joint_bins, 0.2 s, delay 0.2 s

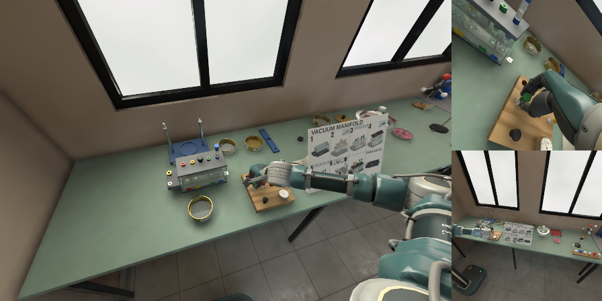R joints 56 65 -86 112 31 -49 64, 499 -228 77, -2 0 -100, 100 8 -2, 8, tips 16 35 124, 24 58 125, 6 57 125, -10 40 64, -21 39 57. Torso joints 780. Base. Head -12 46. Camera 132 -22 703, 68 -14 -72, -21 -98 0

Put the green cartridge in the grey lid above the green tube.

146 130 128 141 133 116 131 0 128 128 128 128 128 128 128 128 128 128 128 126 128 128 127 128 128 128 128 128 128
